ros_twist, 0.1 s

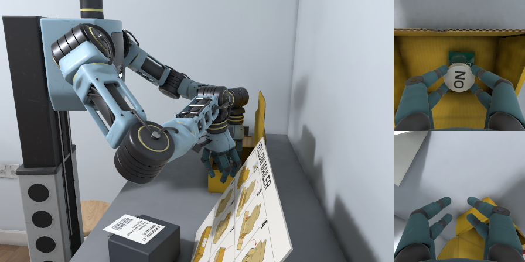R 405 -122 111, 15 10 -98, -57 82 0, 28, tips 19 -22 131, 19 22 131, -19 22 131, -19 -22 131. L 479 113 60, 0 1 -100, 17 99 1, 38, tips 19 27 130, 19 -27 131, -19 -27 131, -19 27 131. Base. Camera 265 -1012 501, 7 96 -28, 100 -7 0

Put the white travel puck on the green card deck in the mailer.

right_twist: {linear: {x: 0.000, y: 0.000, z: 0.000}, angular: {x: 0.00, y: 0.00, z: 0.00}}
right_gripper: {position: 0.028}
right_thumb: {thumb_x: 0.000, thumb_y: 0.000, thumb_z: 0.000}
right_index: {index_x: 0.000, index_y: 0.000, index_z: 0.000}
right_middle: {middle_x: 0.000, middle_y: 0.000, middle_z: 0.000}
right_ring: {ring_x: 0.000, ring_y: 0.000, ring_z: 0.000}
left_twist: {linear: {x: -0.001, y: 0.003, z: -0.048}, angular: {x: 0.00, y: 0.00, z: 0.00}}
left_gripper: {position: 0.023}
left_thumb: {thumb_x: 0.000, thumb_y: 0.000, thumb_z: 0.000}
left_index: {index_x: 0.000, index_y: 0.000, index_z: 0.000}
left_middle: {middle_x: 0.000, middle_y: 0.000, middle_z: 0.000}
left_ring: {ring_x: 0.000, ring_y: 0.000, ring_z: 0.000}
cmd_vel: {linear: {x: 0.000, y: 0.000}, angular: {z: 0.00}}
